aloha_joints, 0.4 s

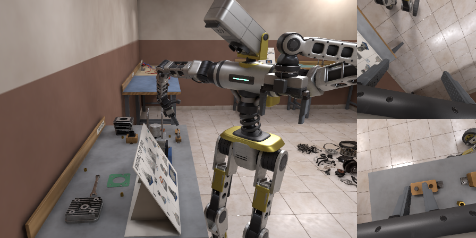R joints -55 90 -66 61 12 49 118, -153 -614 824, -34 32 -88, 67 74 0, 24. L joints 144 64 -119 120 -61 98 -128, 330 270 1183, 0 0 -100, 0 100 0, 110. Torso joints 478. Base. Camera 1117 574 1431, -70 -64 -32, -68 73 0
[2.522, 1.124, -2.078, 2.101, -1.060, 1.704, -2.234, 1.00, -0.954, 1.575, -1.151, 1.056, 0.204, 0.857, 2.063, 0.22, 0.478, 0.000, 0.000, 0.000]

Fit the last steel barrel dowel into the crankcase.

[2.521, 1.124, -2.078, 2.101, -1.061, 1.704, -2.234, 1.00, -0.938, 1.521, -1.136, 0.989, 0.171, 0.893, 2.122, 0.22, 0.478, 0.000, 0.000, 0.000]
